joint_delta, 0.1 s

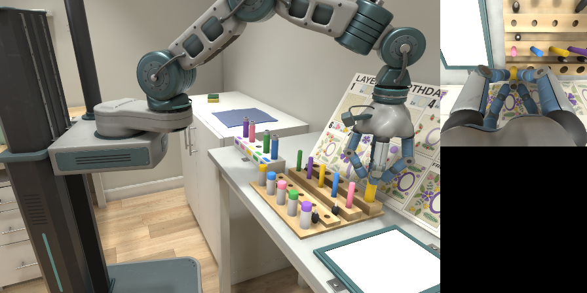R joints 29 -4 46 71 0 63 -84, 644 -288 103, 0 0 -100, 52 86 0, 26, tips 0 -23 157, 22 0 158, 0 22 157, -22 0 158. Torso joints 593. Base. Camera 255 -813 406, 9 92 -38, 99 -11 -3

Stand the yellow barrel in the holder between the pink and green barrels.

R500500507505500487500492t500504500i494500500m500495500r505500500 B500500500
